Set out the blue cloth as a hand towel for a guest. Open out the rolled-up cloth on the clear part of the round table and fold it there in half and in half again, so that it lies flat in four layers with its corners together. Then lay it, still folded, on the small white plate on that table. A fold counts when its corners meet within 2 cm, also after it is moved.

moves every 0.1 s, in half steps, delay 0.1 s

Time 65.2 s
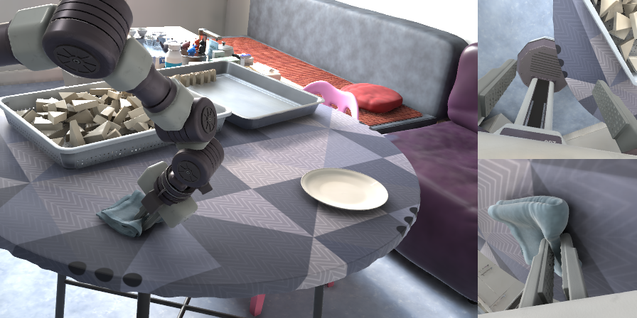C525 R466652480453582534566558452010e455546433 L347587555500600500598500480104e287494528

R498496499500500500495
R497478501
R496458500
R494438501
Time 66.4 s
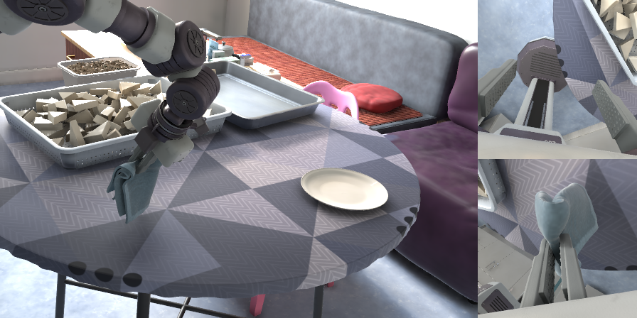C525 R462622482454582533566557452009e444528429 L346587555500600500598500480104e287494528

hold
R497498498
hold
hold
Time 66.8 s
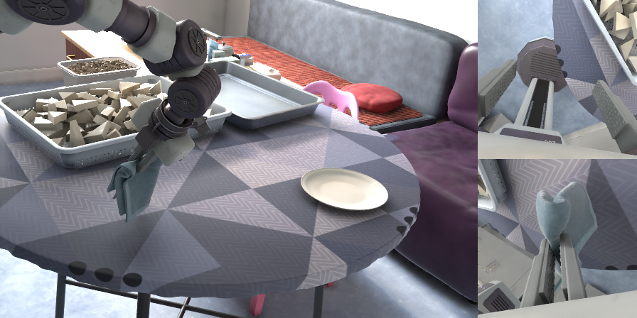C525 R462622482453582533566557452009e444528429 L347587555500600500598500480104e287494528

hold
R498498496
hold
hold
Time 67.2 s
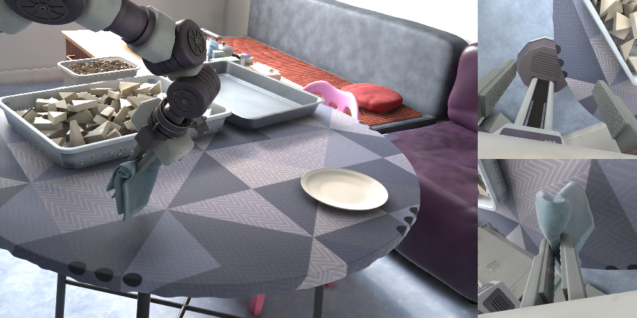C525 R462622482453582533566557452009e444528429 L347587555500600500598500480104e287494528

hold
hold
hold
hold
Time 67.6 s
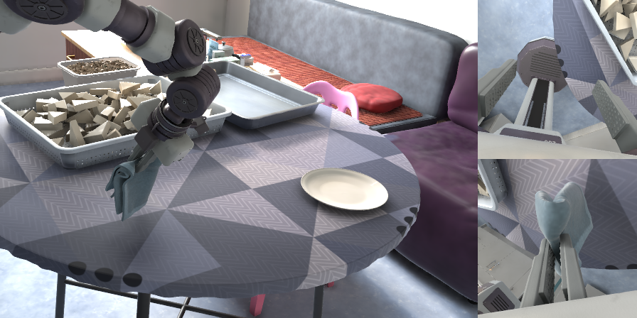C525 R462622482453582533566557452009e444528429 L347587555500600500598500480104e287494528

hold
hold
hold
hold
